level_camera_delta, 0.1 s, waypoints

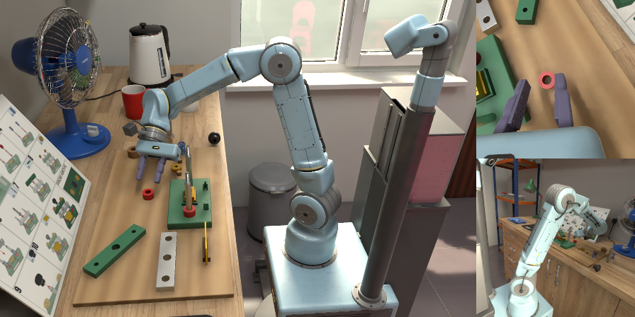R -227 600 841, -18 63 -76, -97 -1 22, 35. Base. Camera 664, 1 54 84, 100 -1 0

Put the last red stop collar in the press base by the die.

R499518494500500500506 B500500500
